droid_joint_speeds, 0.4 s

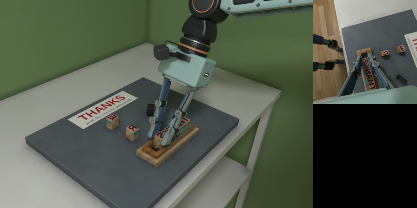R joints 52 76 70 84 -48 68 -90, 561 -20 76, -9 39 -91, 95 32 4, 23. Torso joints 398. Camera 122 300 493, 70 -48 -54, -54 -84 6

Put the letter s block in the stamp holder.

[-0.08, 0.03, -0.04, -0.12, 0.02, 0.09, -0.01, 1.00, 0.000]
